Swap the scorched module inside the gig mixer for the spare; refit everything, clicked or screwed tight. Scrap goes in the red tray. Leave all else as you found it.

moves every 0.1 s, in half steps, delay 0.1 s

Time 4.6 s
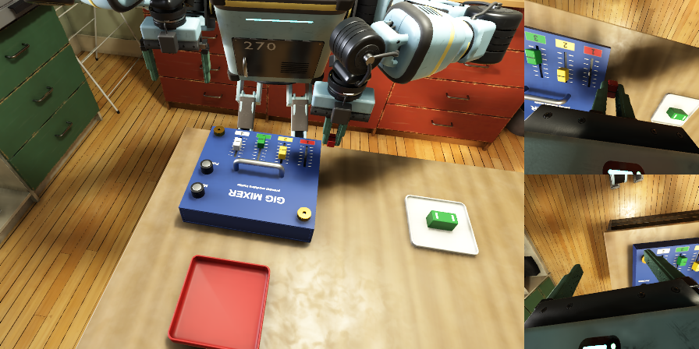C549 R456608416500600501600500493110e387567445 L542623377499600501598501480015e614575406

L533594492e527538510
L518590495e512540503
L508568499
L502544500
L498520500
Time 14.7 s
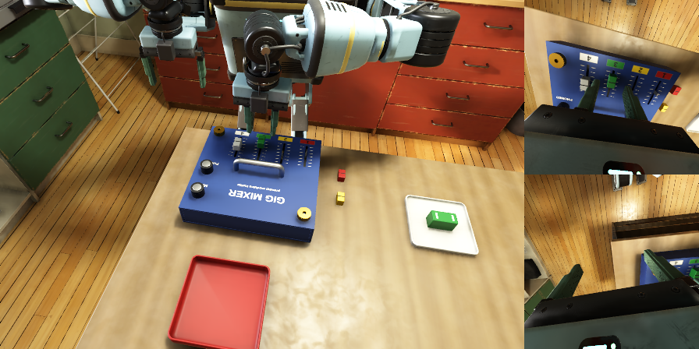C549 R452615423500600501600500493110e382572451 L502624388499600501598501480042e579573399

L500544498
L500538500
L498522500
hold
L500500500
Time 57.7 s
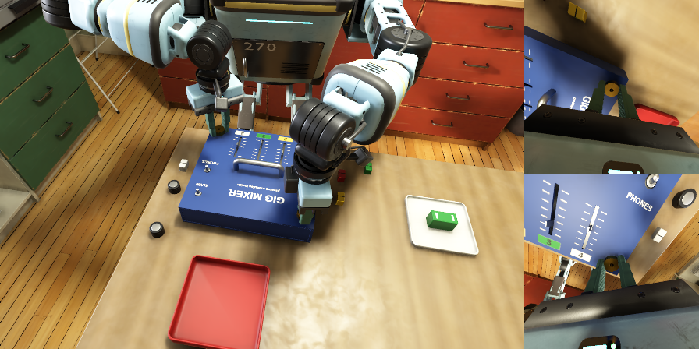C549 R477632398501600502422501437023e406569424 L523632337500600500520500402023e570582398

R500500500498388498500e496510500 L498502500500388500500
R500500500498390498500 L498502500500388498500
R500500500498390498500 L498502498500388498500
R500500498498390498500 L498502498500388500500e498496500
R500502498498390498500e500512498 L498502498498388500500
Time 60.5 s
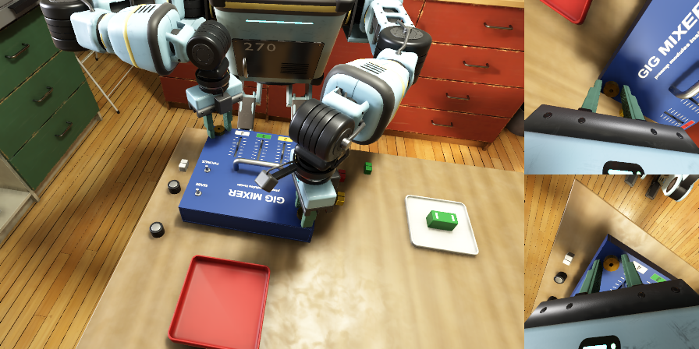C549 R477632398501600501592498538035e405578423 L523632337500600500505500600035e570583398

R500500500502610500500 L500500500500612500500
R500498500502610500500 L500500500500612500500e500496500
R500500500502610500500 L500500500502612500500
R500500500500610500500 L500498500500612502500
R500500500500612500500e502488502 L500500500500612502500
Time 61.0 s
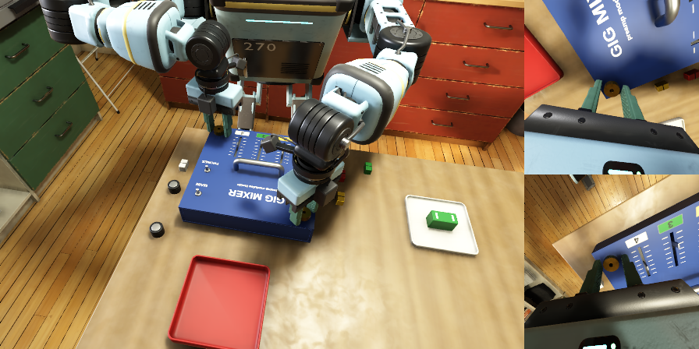C549 R477632398502600501581500441035e405575424 L522632337500600500589500546035e570583398

R500500500502612500500 L502500498500612500500
R500500500502610500500e502486502 L500500500500612500500e498496500
R500500500502610500500 L500500500500612500500
R500500500502610500500e502480504 L500500500500612500500
R498500500502612500500 L500502500502612500500
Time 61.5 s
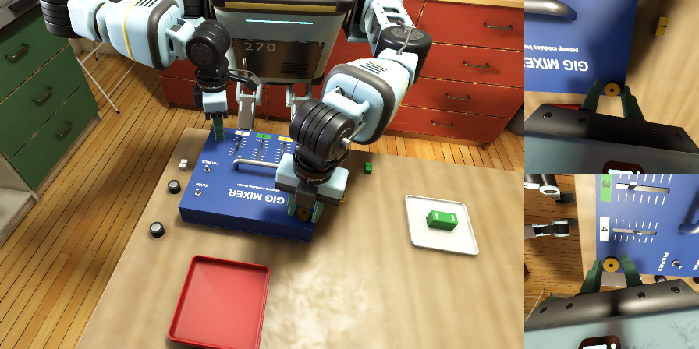C549 R477632398502600501501501400035e405572424 L523632337500600500589500455035e570583398

R500500500502612500500 L500500500500612500500
R500500500502610500500e504486502 L500500500500612500500e500496500
R500500500502610502500 L500500500500612500500
R500500500502610502500 L500498500500612500500
R500500500502610500500e504480504 L500500500500612500500
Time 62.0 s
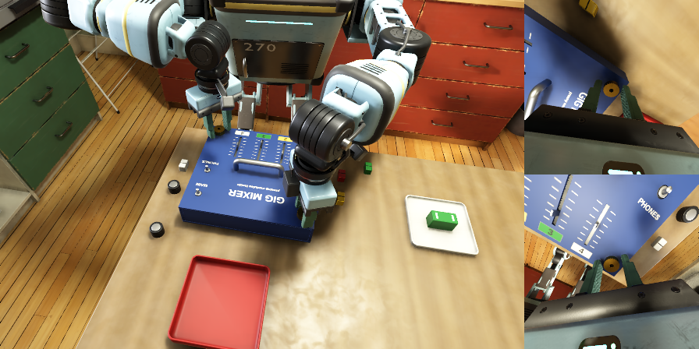C549 R477632398501600501409502458035e406568425 L523632337500600500496500400035e570583398

R500500500500610500500 L500500500500612500500
R500500500500610500500 L500500500500612500500
R500502500502610500500 L500502500502612500500e498498502
R500500500502612500500e506480504 L500502500502612502500
R500498500502612502500 L500498500500612502500
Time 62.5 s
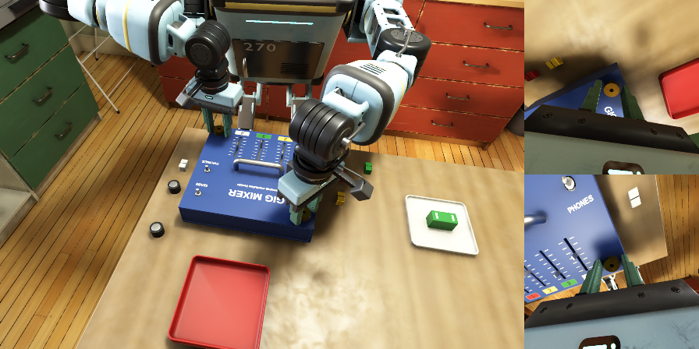C549 R477632398502600501412501547035e407564426 L523633337501600500417501445035e570583398

R500498500502610502500 L500498500500612502500
R500502500502610500500e506482504 L500502500500612500500
R498500500500604500500 L498500500500604500500
R500500502500564500500 L500500500500566500500
R500500502500522500500 L500500500500524500500
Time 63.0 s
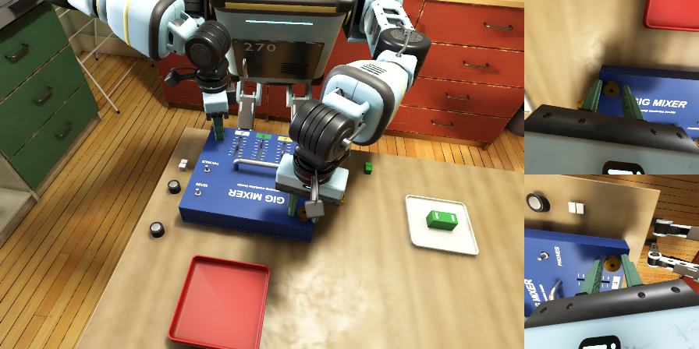C549 R477632398502600501500499600035e409558427 L522632337500600500412500548035e570584398

hold
hold
R500500500500454500465 L500500500500454500465
R500500500500408500500e496514496 L500500500500408500500e502494502
R500500498500390500500 L500502500500388500500
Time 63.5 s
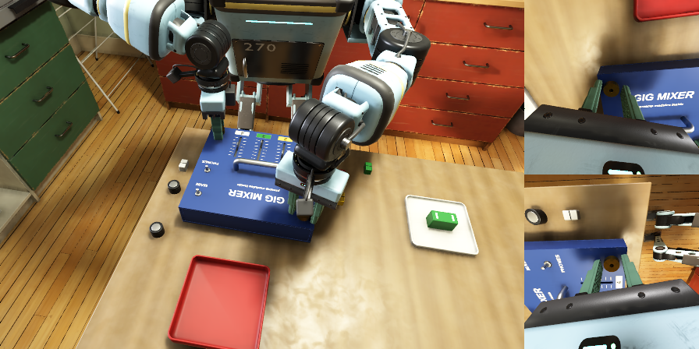C549 R477632398501600501491499600035e408559427 L523632337500600500409500541028e570584398

R500500500498390500500 L500502500500388498500
R500500500498390498500 L500502500500388498500
R500500500498390498500e496514498 L500502500498388498500
R500500500498388498500 L500502500498388498500
R500500500498388498500 L500502500500388498500e498494502
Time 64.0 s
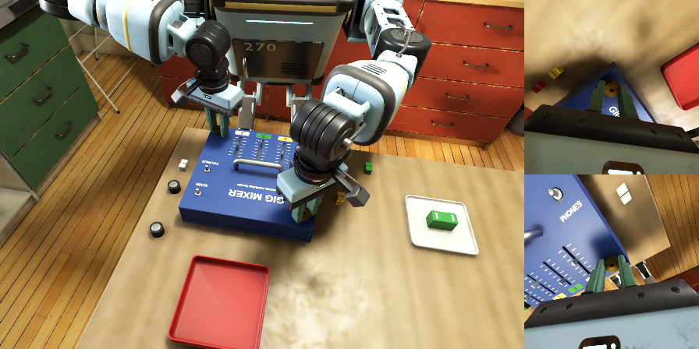C549 R477632398501600502410500544023e407564426 L523632337500600500419500442023e570584398

R500500500498388498500 L498502500500386500500
R500500500498390498500 L498502500500386498500
R500500500498390498500e492518499 L498502500500388498500
R500500500498390498500 L498502500500388500500
R500500500498390498500e494512500 L498502500500388500500e502496500
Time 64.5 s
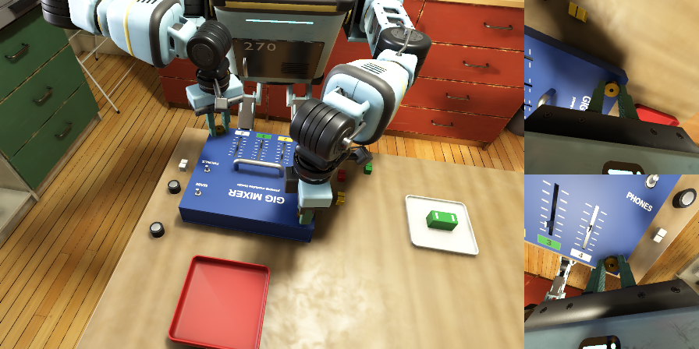C549 R477632398501600502423501437023e406569424 L523632338500600500521500402023e570583398

R500500500498388496500 L498502500500388500500
R500500500498388496500 L498502498500388498500
R500500500498390498500e496512500 L498502498500388498500
R500500500498390498500 L498502498498388500500
R500500498498388500500 L500502498498388500500e504494498
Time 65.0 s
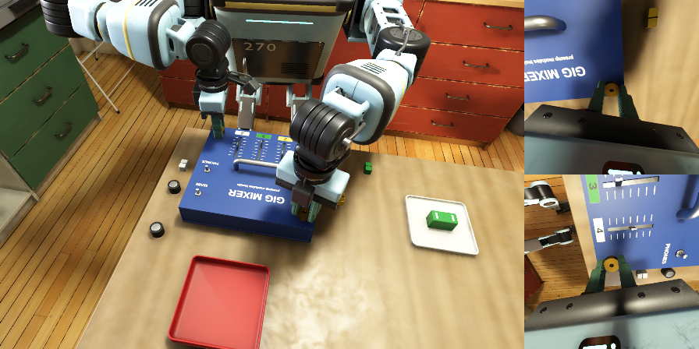C549 R477632398501600501504501400023e405572424 L523632338500600501591500459023e570583398

R500500498498388500500e498512498 L500502498498388498500
R500500498498390498500 L500502498500388498500
R500500498498390498500e494508502 L500502498500388498500
R500502498496390498500 L500502498500388498500
R500502498496388498500 L500502498500386498500
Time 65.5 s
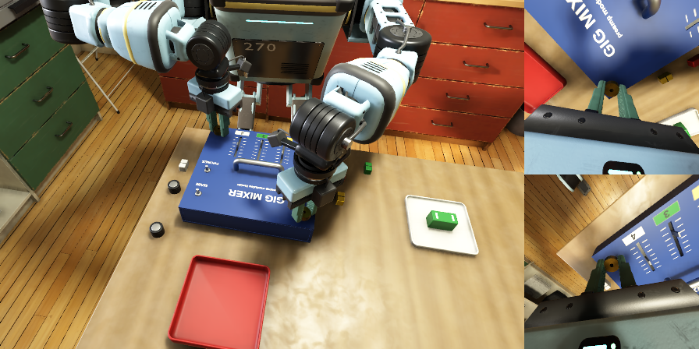C549 R477632398501600502592500462023e405576423 L523632338500600500575500566023e570582398

R500502498498388498500e494510502 L500502500500388498500
R500502498498390498500 L500502500500388498500
R502502498498390498500 L500502500500388498500e500494502
R502502498498390498500 L500502500500388498500
R502502498498396496500 L500502500500396498500
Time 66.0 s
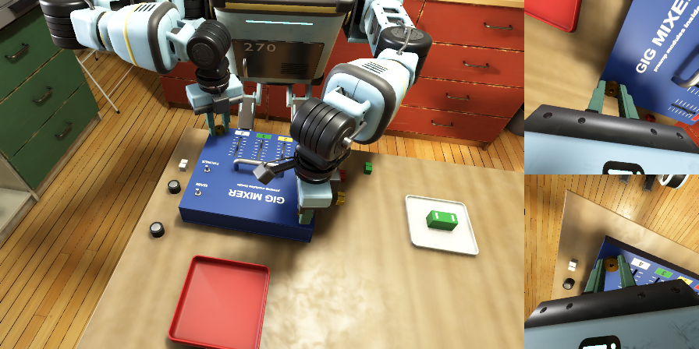C549 R477632398500600502586499551023e405578423 L523632337500600500491500600023e570582398

R502502498498434496500 L500502500500434498500
hold
R502502498500496498500 L500502500500496500500
hold
hold
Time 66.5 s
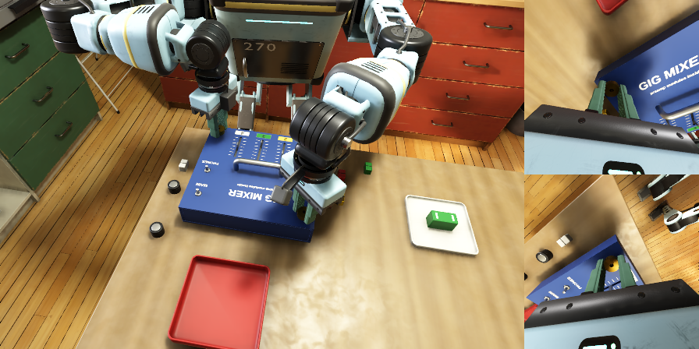C549 R477632398501600501550498586023e405580423 L523632337500600500444500583023e570582398

R500500500500500500500
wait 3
R502500498500548498512 L500502500500546500512
R502502498500594498500 L500502500500594500500
R500502500502610500500e500492500 L500502500500612500500
R500500500502610500500 L500500498500612500500
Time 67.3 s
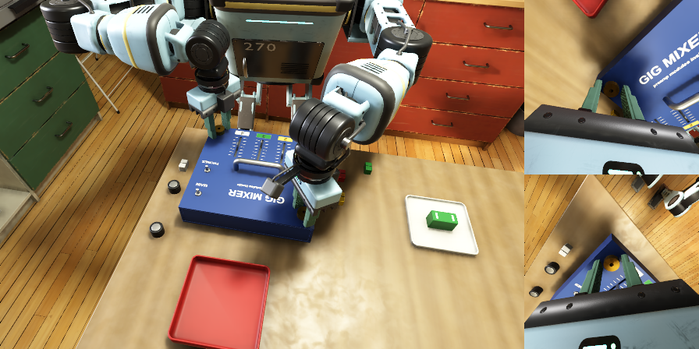C549 R477632398502600501582498557035e404580423 L522632337500600500484500599035e570583398

R500498500502612500500e502484502 L500500500500612500500e498496500
R500500500502612500500 L500500500500612500500
R500500500502610500500 L502498500500612500500
R500500500502610500500e500490502 L502500500502612500500
R500500500502610500500 L500500500502612500500
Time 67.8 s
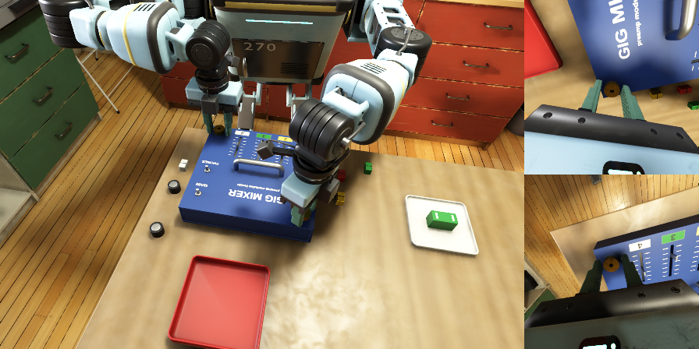C549 R477632398502600501595499468035e405577423 L523632337500600499570500571035e570583398

R500500500502610500500e502486502 L498500500500612500500
R500500500502610500500 L500500500500612500500e500498500
R500500500502612500500 L500500500500612500500
R500500500502612502500 L500500500500612502500
R500500500502612502500e502486502 L500502500500614500500e498498498
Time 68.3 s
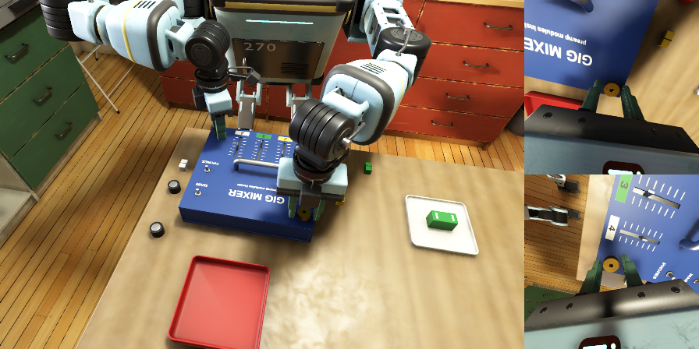C549 R477632398502600502511501401035e405574424 L522632337500600500594500465035e570584398

R500500500500610500500 L500500500500612500500
R500500500500610500500e500486504 L500498500500612500500
R498500500502610500500 L500500500502612500500
R500500500502610500500e504484502 L500500500500612500500
R500500500502610500500 L500500500500612500500
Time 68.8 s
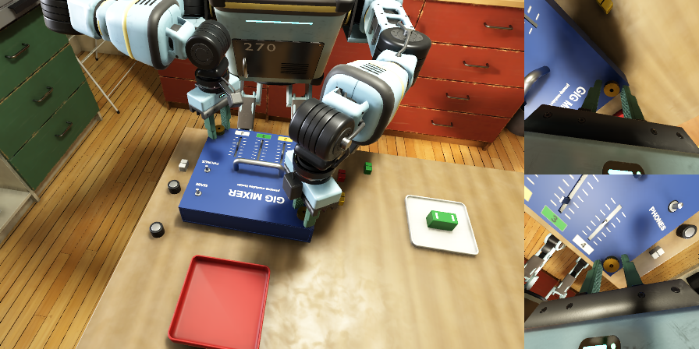C549 R477632398502600501427502432035e405571424 L523632337500600500526500404035e570584398

R500500500502610500500 L500500500500612500500
R500502500502612500500e504482502 L500502500502612502500e502496500
R500500500502612502500 L500500500500612502500
R500498500502610502500 L500498498500612500500
R500500500500610500500e504482504 L500500500500612500500
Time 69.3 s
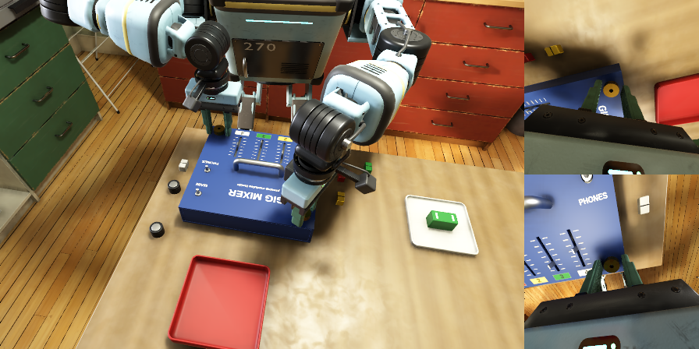C549 R477632398502600501404501528035e406566425 L523632337500600500430500429035e570583398

R500500500500610500500 L500500500500612500500
R500500502502610500500 L500500500500612500500
R500500500502612500500e506482504 L500502500500614500500e500498500
R498500500502604500500 L500500500500604502500
R500500500502564500500 L500498500500564502500
